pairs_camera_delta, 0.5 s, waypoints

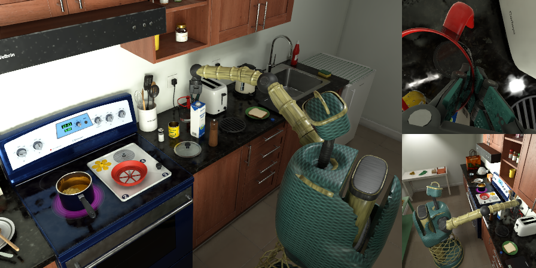R -44 -205 2247, -8 83 56, 99 1 13, 8. Base. Camera 1224, 2 -82 -57

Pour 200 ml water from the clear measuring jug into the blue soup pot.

position x=-1 y=+0 z=+0 rotation rx=-0.1 ry=-0.4 rz=-0.3 grip=+31 | base forward=+0 left=+0 turn_left=+0.0
